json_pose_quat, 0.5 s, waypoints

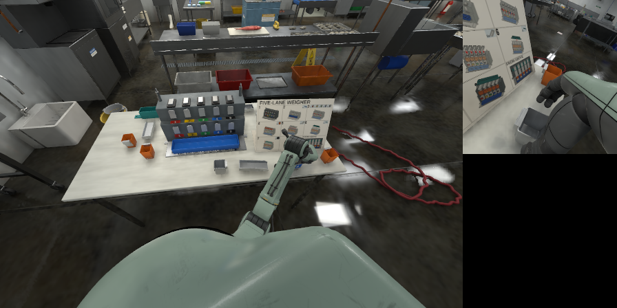R 261 -622 85, 23 -11 -97, -43 -90 0, 85, tips 19 5 149, 31 107 150, 8 109 150, -13 49 80. Base. Head -38 52. Camera 89 -47 747, 48 -38 -79, -62 -79 0
{"arm": {"position": [0.261, -0.622, 0.085], "rotation": [0.028, 0.967, -0.219, 0.128], "gripper": 0.085, "thumb": [0.019, 0.005, 0.149], "index": [0.031, 0.107, 0.150], "middle": [0.008, 0.109, 0.150], "ring": [-0.013, 0.049, 0.080]}, "base": [0.000, 0.000, 0.000], "head": [-0.667, 0.906]}

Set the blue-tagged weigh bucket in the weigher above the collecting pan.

{"arm": {"position": [0.260, -0.622, 0.069], "rotation": [0.029, 0.967, -0.220, 0.128], "gripper": 0.077, "thumb": [0.020, 0.009, 0.149], "index": [0.031, 0.105, 0.150], "middle": [0.008, 0.104, 0.150]}}
